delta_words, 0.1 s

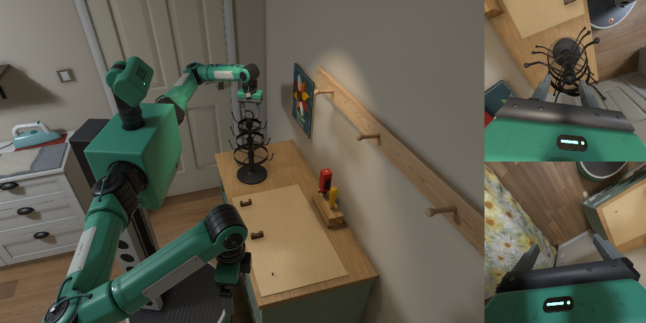R -62 721 444, 0 100 -1, 15 1 99, 110. L -5 806 1395, -1 100 0, -97 -1 26, 56. Base. Camera 1195, -4 62 79, 100 6 0

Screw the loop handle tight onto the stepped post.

R right 0 L right 4 down 1 away 24 ccw 6 open 1 B500500500
